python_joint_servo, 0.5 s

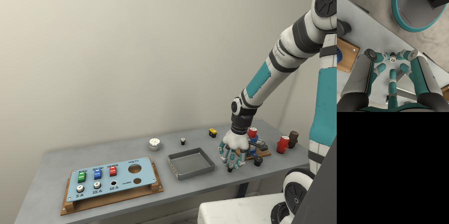R joints 3 10 136 0 34 -81, 418 -16 57, 0 0 -100, 20 98 0, 36, tips 0 -26 146, 25 -8 147, 16 21 146, -15 21 147, -25 -8 146. Torso joints 665. Base. Camera -136 349 590, 88 -15 -46, -15 -99 2
arm.servo_j([0.048, 0.175, 2.374, 0.003, 0.594, -1.420])
arm.gripper.move(0.036)
arm.move_thumb(0.000, -0.026, 0.146)
arm.move_index(0.025, -0.008, 0.147)
arm.move_middle(0.016, 0.021, 0.146)
arm.move_ring(-0.015, 0.021, 0.147)
arm.move_little(-0.025, -0.008, 0.146)
torso.move(0.665)
base.move(0.000, 0.000, 0.000)

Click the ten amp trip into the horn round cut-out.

arm.servo_j([0.045, 0.218, 2.378, 0.000, 0.546, -1.413])
arm.gripper.move(0.037)
arm.move_index(0.024, -0.008, 0.147)
arm.move_middle(0.015, 0.021, 0.146)
arm.move_ring(-0.015, 0.021, 0.146)
arm.move_little(-0.024, -0.008, 0.146)
